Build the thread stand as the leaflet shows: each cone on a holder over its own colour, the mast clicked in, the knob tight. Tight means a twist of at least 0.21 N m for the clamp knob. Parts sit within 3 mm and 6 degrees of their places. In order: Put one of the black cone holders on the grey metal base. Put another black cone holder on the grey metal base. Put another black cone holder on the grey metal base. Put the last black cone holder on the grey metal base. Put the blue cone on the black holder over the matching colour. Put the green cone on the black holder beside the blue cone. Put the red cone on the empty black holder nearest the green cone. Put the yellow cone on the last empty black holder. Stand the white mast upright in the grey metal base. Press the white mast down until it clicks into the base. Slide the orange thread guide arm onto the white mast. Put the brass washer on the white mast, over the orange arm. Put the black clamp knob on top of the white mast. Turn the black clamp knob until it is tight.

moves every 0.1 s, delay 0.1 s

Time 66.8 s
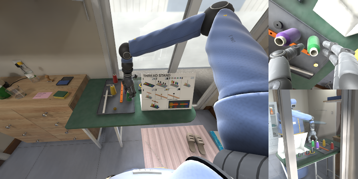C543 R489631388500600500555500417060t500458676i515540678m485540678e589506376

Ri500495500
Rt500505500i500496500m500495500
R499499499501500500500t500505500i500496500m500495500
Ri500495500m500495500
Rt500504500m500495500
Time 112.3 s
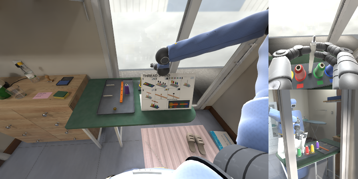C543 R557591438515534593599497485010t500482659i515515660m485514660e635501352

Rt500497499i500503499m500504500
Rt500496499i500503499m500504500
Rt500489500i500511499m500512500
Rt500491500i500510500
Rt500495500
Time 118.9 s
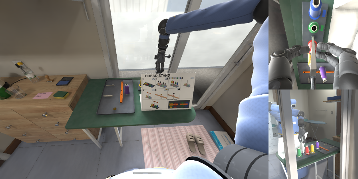C543 R556607436500600500501500400017t500479658i515519660m485518660e624492355

Rt500504500i500496500m500495500
Ri500496500m500495500
Rt500504500i500496500m500495500
Rt500504500i500496500m500495500
Rt500499500i500496500m500496500
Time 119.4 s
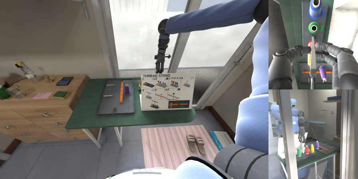C543 R556607436500600500501500400006t500484659i515513660m485510660e624492355

Ri500496501m500501500
Rt500501499i500501500m500499499
Rt500507497i500497498m500496498
Rt500512494i500494496m500492496
Ri500493496m500491496
R499496498t500510494i500493496m500492496
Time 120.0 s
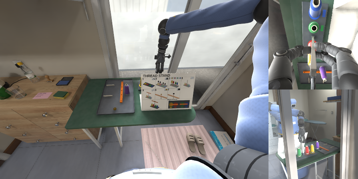C543 R555607436500600500501500400001t500486658i515511659m485508659e624492355

R499495498t500511493i500492495m500492495
R499495498t500513492i500490494
hold
Rt500515491i500488493m500493497
hold
Rt500511493i500490495m500496498
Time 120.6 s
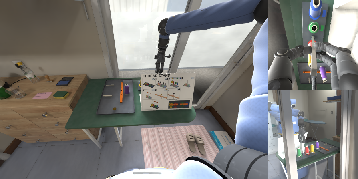C543 R555607436500600500501500400000t500487658i515510659m485502658e624492355

R499497498t500504498i500497499m500500499e497499501
Rt500499500i500501500m500502500
R499489497t500497500i500502500m500503500
R499478498t500497499i500503499m500505500
R499463499t500497499i500504499m500505500
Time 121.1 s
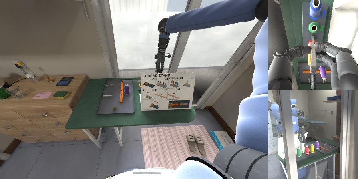C543 R555603436500600500501500400004t500483659i515513660m485506658e624489354

R499453499t500488500i500513500m500519501
R499449499t500486500i500514501m500525501e492478491
R498451499t500490501m500523501
R498461499t500497500m500509501
R499473499m500500501
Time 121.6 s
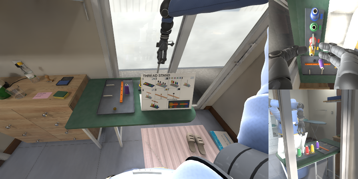C543 R555579436500600500501500400037t500470659i515527660m485531660e621478349

R499486500m500496501
Rm500497500
R499498498
hold
hold
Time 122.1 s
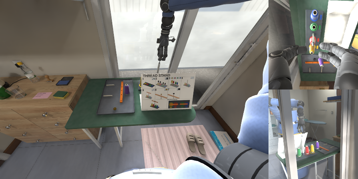C543 R555575436500600500501500400034t500471659i515528660m485528660e620477348

hold
R490503499500504500500
R479508499500509500500
R466514499500516500500e483508516
R457519499500521500500
R453522498500522500500
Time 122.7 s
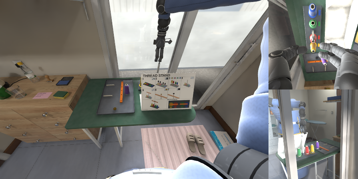C543 R545581436500600500484500401034t500471659i515528660m485528660e613480354

R454525498500522500500
R456527498501521500500
R457529498501521500500e475519521
R458530498500521501500
R457530499500520501500
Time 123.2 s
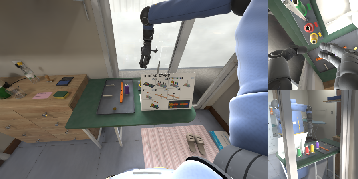C543 R521596435501600500446501416034t500471659i515528660m485528660e600489365

R458531499500520501500
R458531498500520500500
R459531498501520500500e470524518
R459532498501520501500e470525517
R461533498500519501500
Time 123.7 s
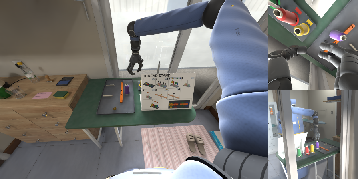C543 R499613435501600500419500441034t500471659i515528660m485528660e584501375

R462534499500519500500
R462535499501519500500
R462535498501518500500
R462534498501518501500e469531511
R464533498501517501500e469529509
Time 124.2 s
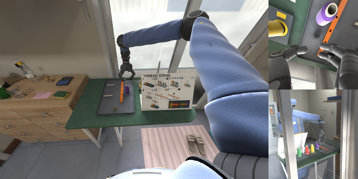C543 R479632435501600499404501473034t500471659i515528660m485528660e567517382

R471527498501514501500
R480518499501510500500
R490508499
hold
R500498499500500501500
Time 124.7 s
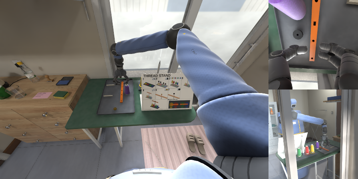C543 R468644434501600500400501492034t500471659i515528660m485528660e558524384

hold
R500500499
R500508500
R500517501
R500522501
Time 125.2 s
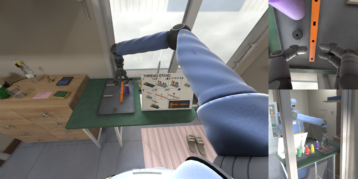C543 R468646435500600500400500492034t500471659i515528660m485528660e558527384

R499520500t500504500i500495500m500496500
R499511498m500495500
Rt500504500i500495500m500495500
R500502498t500503500i500495500m500495500
Ri500495500m500495500
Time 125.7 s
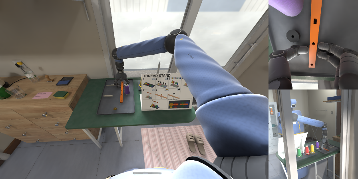C543 R468653435500600500400500492025t500475658i515523660m485523660e558531385

Rt500502500i500495500m500496500
Rt500503501i500496501m500496501
Rt500498501i500501501m500496501
Rt500503499i500497499m500497499
Rt500514493i500489494m500490494
Rt500523486i500481489m500483489
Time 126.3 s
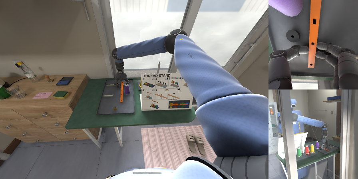C543 R468653436500600500400500492019t500477658i515518660m485517660e558531385

Rt500525484i500479488m500481488
R500499498t500525485i500478489m500479489
R500494498
R500486498e498492499
R499473499i500478487e497485498
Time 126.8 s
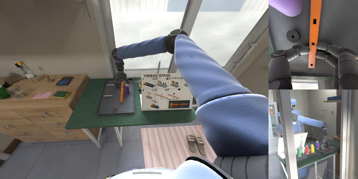C543 R468652435500600500400500492015t500479658i515517660m485517659e558529385

R499462499e499481497
R500453499e500473495
R500446499500499500500e495459491
R501443499500498499500e495456489
R504443499500497499500e498462489
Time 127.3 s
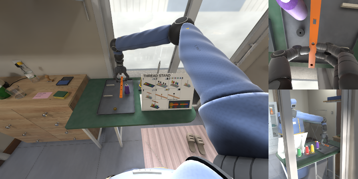C543 R468629435500600501400500491015t500479658i515517660m485517659e559510380

R510445501499493500500e502461487
R516447501499489500500e503457484
R520447501500487500500e506460484
R521448501500486499500e508466484
R521448501499486499500e508471485
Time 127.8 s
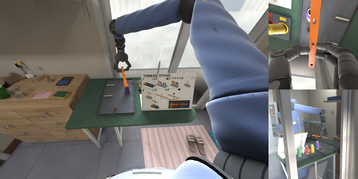C543 R476601436499600501403500474015t500479658i515517660m485517659e565488372

R522449502499485499500e507472485
R525451502500483500500e509472484
R529457502500481500500e511474483
R533469502500478499500
R535481502500476499500
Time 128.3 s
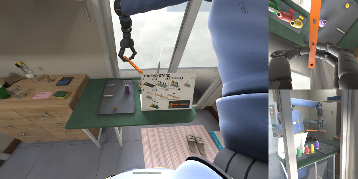C543 R490576438499600500417499445015t500479658i515517660m485517659e573472362

R537489502499476499500
R538493503499476499500
R537496503500475499500
R536499502500475499500
R536501501500475499500
